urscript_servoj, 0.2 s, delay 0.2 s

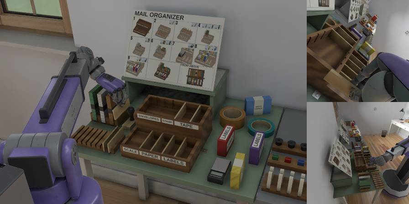R joints -22 87 130 -41 -105 107, 622 99 959, -4 -13 -99, 1 -99 13, 2, tips 15 39 122, 23 55 121, 6 56 123, -8 29 67, -17 31 58. Torso joints 676. Base. Camera -531 -626 1822, 75 38 -54, 41 -91 -7
servoj([-0.3924, 1.5209, 0.130, -0.7139, -1.8294, 1.8678])
rq_move(249)
set_thumb([0.015, 0.039, 0.122])
set_index([0.023, 0.055, 0.121])
set_middle([0.006, 0.056, 0.123])
set_ring([-0.008, 0.029, 0.067])
set_little([-0.017, 0.031, 0.058])
set_torso([0.676])
set_base([0.000, 0.000, 0.0000])

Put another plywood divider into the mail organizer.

servoj([-0.2998, 1.5133, 0.181, -0.9340, -1.8357, 1.7257])
rq_move(255)
set_thumb([0.016, 0.048, 0.119])
set_index([0.023, 0.052, 0.120])
set_middle([0.006, 0.052, 0.121])
set_ring([-0.008, 0.029, 0.065])
set_little([-0.017, 0.031, 0.059])
